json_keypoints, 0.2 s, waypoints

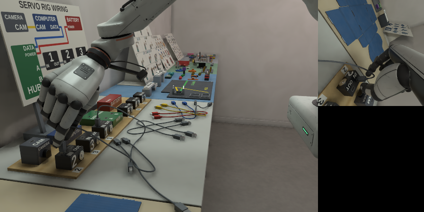R 763 241 90, 48 6 -88, -8 100 3, 4, tips 30 46 177, 30 90 179, 8 53 98, -14 52 85, -30 52 80. Base. Camera 396 795 344, 21 -94 -28, -98 -22 1
{"arm": {"points": [705.4, 233.8, 195.2, 763.7, 229.3, 89.8, 761.9, 253.0, 90.5], "thumb": [29.8, 46.0, 176.8], "index": [30.3, 89.6, 178.5], "middle": [7.9, 52.6, 97.8], "ring": [-13.9, 52.3, 84.8], "little": [-29.9, 52.1, 79.5]}, "base": [0.0, 0.0, 0.000]}

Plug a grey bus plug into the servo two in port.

{"arm": {"points": [702.6, 237.1, 198.9, 761.4, 229.8, 93.9, 760.8, 253.8, 94.7], "thumb": [29.6, 46.0, 176.8], "index": [30.3, 89.6, 178.6], "middle": [7.9, 52.6, 97.7], "ring": [-14.0, 51.5, 85.7], "little": [-29.1, 52.3, 79.4]}, "base": [0.0, 0.1, 0.000]}
